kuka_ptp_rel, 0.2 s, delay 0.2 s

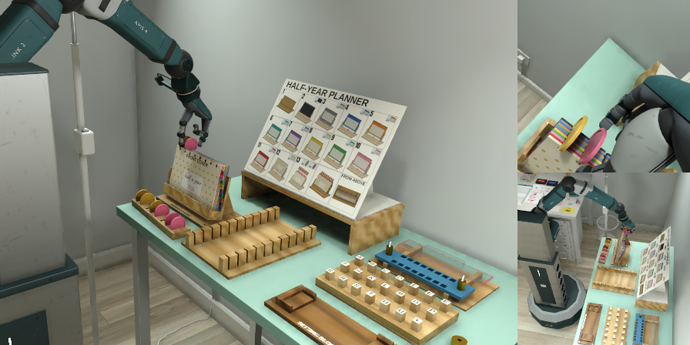R joints 81 37 88 32 10, 175 -600 184, 7 24 -97, 1 -97 -24, 31, tips 15 15 124, 15 79 126, 7 43 72. Torso joints 674. Base. Camera -998 163 603, 71 -62 -34, -64 -76 5

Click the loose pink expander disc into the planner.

PTP_REL {A1 0.02, A2 -0.14, A3 -0.54, A4 0.68, A5 -0.01}
GRIP(19.4)
SET_thumb({thumb_x -0.4, thumb_y 5.1, thumb_z 0.1})
SET_index({index_x -0.3, index_y -7.9, index_z 0.1})
SET_middle({middle_x 0.0, middle_y -0.3, middle_z 1.4})
